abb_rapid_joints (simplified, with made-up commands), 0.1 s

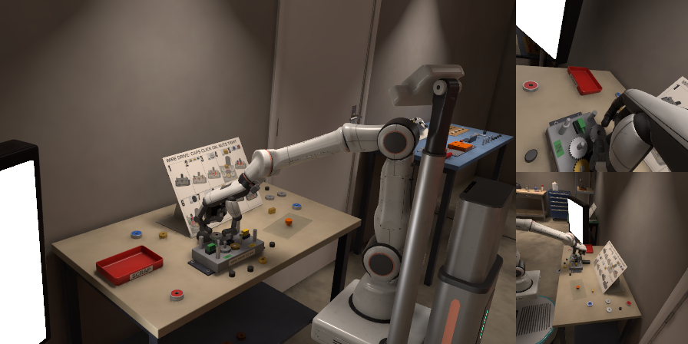R joints -11 -3 120 22 35 -48, 561 183 79, -1 9 -100, 88 48 4, 17, tips 24 39 156, 25 91 157, 9 64 90, -15 61 80, -31 59 73. Torso joints 355. Base. Camera -326 1218 794, 55 -77 -34, -80 -60 6
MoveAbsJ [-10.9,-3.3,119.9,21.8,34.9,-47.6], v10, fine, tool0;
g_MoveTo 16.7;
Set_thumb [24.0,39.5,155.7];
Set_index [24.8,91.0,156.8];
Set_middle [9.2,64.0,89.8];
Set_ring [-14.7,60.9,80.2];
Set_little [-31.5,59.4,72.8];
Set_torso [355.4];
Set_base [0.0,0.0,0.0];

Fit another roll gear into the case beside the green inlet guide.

MoveAbsJ [-11.8,-3.6,121.1,21.1,32.1,-45.6], v50, fine, tool0;
g_MoveTo 1.8;
Set_thumb [25.9,56.2,149.2];
Set_index [27.5,75.9,149.7];
Set_middle [9.2,64.0,90.1];
Set_ring [-14.5,60.7,80.2];
Set_little [-30.4,59.2,73.3];
